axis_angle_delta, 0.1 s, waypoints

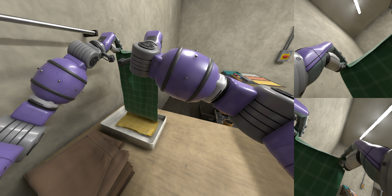R 695 42 445, 92 -11 -38, 38 -5 92, 0, tips 19 46 121, 22 56 126, 4 48 123, -12 47 121. L 755 225 452, 91 -11 -39, -39 5 -92, 0, tips 17 -48 121, 22 -55 126, 4 -50 125, -12 -47 121. Base. Head 7 26. Camera 203 11 445, 89 11 -43, 12 -99 0

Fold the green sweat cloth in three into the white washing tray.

right position: -0.9 0.1 -0.6; rotation: -0.23 -0.97 0.00 2.8; thumb: 0.0 2.1 -1.1; index: -0.3 -2.0 -0.9; middle: 0.0 -0.3 -0.2; ring: 0.0 0.0 0.0
left position: -0.9 0.1 -0.7; rotation: -0.11 -0.99 -0.09 3.3; thumb: 0.2 -2.1 -1.1; index: -0.3 2.1 -0.9; middle: 0.0 0.7 -0.4; ring: 0.0 -0.1 0.0
base: -0.1 0.0 0.0
